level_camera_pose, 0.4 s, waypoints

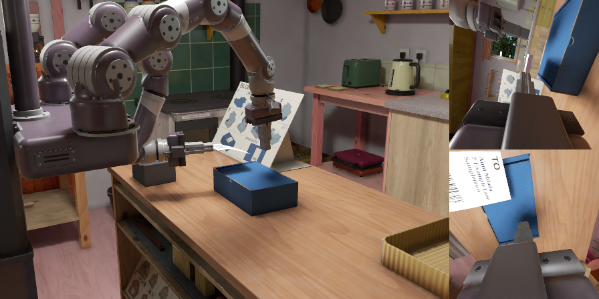R 113 352 1322, 7 99 8, 89 -10 45, 0. L -51 367 1365, 98 -1 19, 2 100 -4, 0. Base. Camera 516, 0 26 96, 100 1 0
R528588580507599508589490545000 L487592591598499519502600496000 B500500500

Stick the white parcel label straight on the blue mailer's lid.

R528590580506600507589492545000 L504594575598499521501600498000
